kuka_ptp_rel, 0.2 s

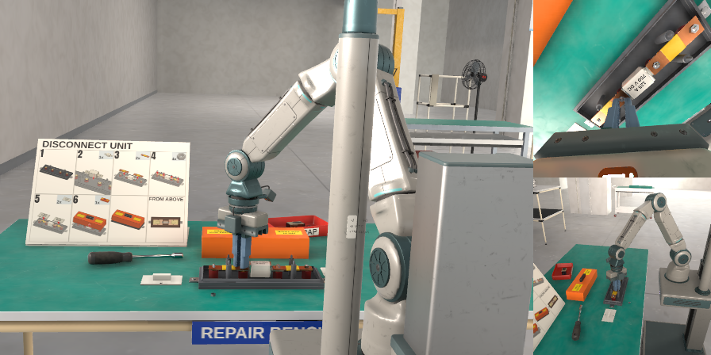R joints -11 26 28 114 -16 44 -88, 431 256 899, -1 1 -100, -68 -73 0, 9. Torso joints 469. Base. Camera -860 358 1339, 98 -12 -18, -11 -99 4

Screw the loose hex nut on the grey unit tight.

PTP_REL {A1 -4.58, A2 -0.12, A3 -5.54, A4 -0.93, A5 3.35, A6 0.14, A7 20.67}
GRIP(0.0)
